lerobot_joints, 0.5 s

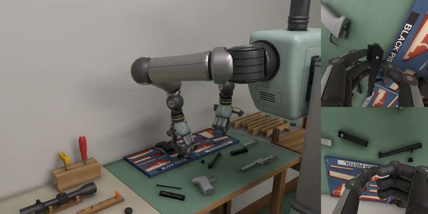R joints 87 27 -108 112 -73 -10 69, 429 -104 125, 0 -1 -100, -25 97 -1, 0, tips 0 0 146, 23 11 108, 0 11 108, -23 11 108. L joints 82 31 -109 97 -70 3 -10, 444 145 86, -21 -6 -98, 94 26 -22, 14, tips 0 19 145, 23 -22 146, 0 -12 146, -23 -14 146. Torso joints 888. Base. Camera -533 1021 739, 75 -58 -32, -61 -79 0
{"right_j1.pos": 86.5, "right_j2.pos": 27.0, "right_j3.pos": -107.9, "right_j4.pos": 111.6, "right_j5.pos": -73.4, "right_j6.pos": -10.2, "right_j7.pos": 68.9, "right_grip.pos": 0, "right_thumb_x.pos": 0.0, "right_thumb_y.pos": -0.4, "right_thumb_z.pos": 145.6, "right_index_x.pos": 23.0, "right_index_y.pos": 11.2, "right_index_z.pos": 108.4, "right_middle_x.pos": 0.0, "right_middle_y.pos": 11.4, "right_middle_z.pos": 108.2, "right_ring_x.pos": -23.0, "right_ring_y.pos": 11.4, "right_ring_z.pos": 107.8, "left_j1.pos": 82.5, "left_j2.pos": 31.2, "left_j3.pos": -109.0, "left_j4.pos": 97.0, "left_j5.pos": -70.1, "left_j6.pos": 3.0, "left_j7.pos": -9.5, "left_grip.pos": 11, "left_thumb_x.pos": 0.0, "left_thumb_y.pos": 19.0, "left_thumb_z.pos": 144.9, "left_index_x.pos": 23.0, "left_index_y.pos": -21.6, "left_index_z.pos": 146.4, "left_middle_x.pos": 0.0, "left_middle_y.pos": -12.3, "left_middle_z.pos": 145.9, "left_ring_x.pos": -23.0, "left_ring_y.pos": -14.0, "left_ring_z.pos": 146.0, "t1.pos": 887.6, "forward.pos": 0.0, "left.pos": 0.0, "turn_left.pos": 0.0}

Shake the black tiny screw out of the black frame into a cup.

{"right_j1.pos": 86.4, "right_j2.pos": 26.9, "right_j3.pos": -108.0, "right_j4.pos": 111.6, "right_j5.pos": -73.3, "right_j6.pos": -10.4, "right_j7.pos": 68.9, "right_grip.pos": 0, "right_thumb_x.pos": 0.0, "right_thumb_y.pos": -0.5, "right_thumb_z.pos": 145.9, "right_index_x.pos": 23.0, "right_index_y.pos": 11.6, "right_index_z.pos": 108.5, "right_middle_x.pos": 0.0, "right_middle_y.pos": 11.7, "right_middle_z.pos": 108.4, "right_ring_x.pos": -23.0, "right_ring_y.pos": 11.5, "right_ring_z.pos": 107.7, "left_j1.pos": 87.1, "left_j2.pos": 25.1, "left_j3.pos": -116.0, "left_j4.pos": 67.8, "left_j5.pos": -67.8, "left_j6.pos": 12.6, "left_j7.pos": -39.6, "left_grip.pos": 0, "left_thumb_x.pos": 0.0, "left_thumb_y.pos": -7.1, "left_thumb_z.pos": 131.9, "left_index_x.pos": 23.0, "left_index_y.pos": 0.8, "left_index_z.pos": 137.8, "left_middle_x.pos": 0.0, "left_middle_y.pos": 0.1, "left_middle_z.pos": 140.8, "left_ring_x.pos": -23.0, "left_ring_y.pos": -4.2, "left_ring_z.pos": 142.1, "t1.pos": 888.7, "forward.pos": 0.0, "left.pos": 0.0, "turn_left.pos": 0.0}
